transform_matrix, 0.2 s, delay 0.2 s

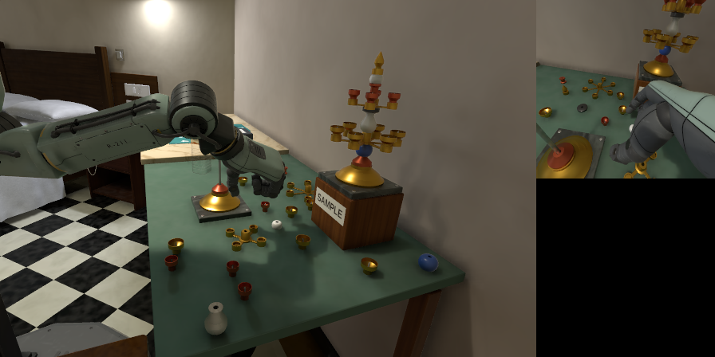R 524 123 93, -6 47 -88, 99 13 0, 48, tips 19 13 149, 19 107 150, 8 53 89, -14 48 79. Base. Camera 493 -496 366, 9 93 -37, 100 -8 5
matrix: -0.117 0.991 -0.064 0.524 0.875 0.133 0.466 0.123 0.471 -0.001 -0.882 0.093; gripper: 0.048; thumb: 0.019 0.013 0.149; index: 0.019 0.107 0.150; middle: 0.008 0.053 0.089; ring: -0.014 0.048 0.079
base: 0.000 0.000 0.000

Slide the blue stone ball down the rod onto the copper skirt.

matrix: 0.074 0.995 0.061 0.587 0.868 -0.094 0.488 0.054 0.492 0.016 -0.871 0.092; gripper: 0.037; thumb: 0.019 0.017 0.149; index: 0.020 0.095 0.150
